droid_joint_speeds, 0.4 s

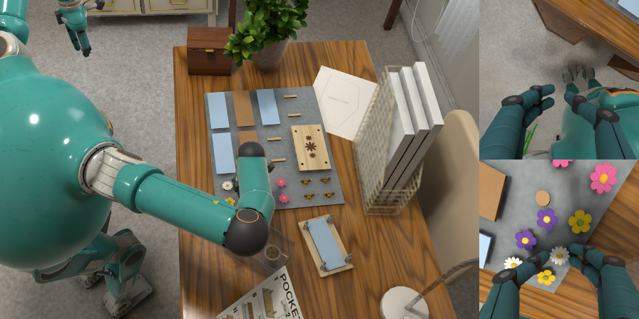R joints 62 104 -58 129 -93 65 -35, 360 -377 25, 0 -1 -100, -16 -99 1, 29, tips 0 -23 146, 12 24 146, -12 23 147. L joints 132 74 -52 137 -43 100 -3, 253 149 321, 0 1 -100, -26 -97 0, 14, tips 0 16 146, 12 -14 147, -12 -14 147. Torso joints 396. Base. Camera -173 -789 1271, 42 35 -84, 70 -71 5

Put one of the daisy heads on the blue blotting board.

[0.00, 0.00, 0.00, 0.00, 0.00, 0.00, 0.00, 0.93, 0.000, 0.020, -0.006, 0.000, -0.014, -0.002, 0.000, -0.015, -0.005, 0.00, 0.00, 0.00, 0.00, 0.00, 0.00, 0.00, 0.89, 0.000, 0.000, 0.000, 0.000, 0.000, 0.000, 0.000, 0.000, 0.000, 0.000, 0.000, 0.000, 0.000]
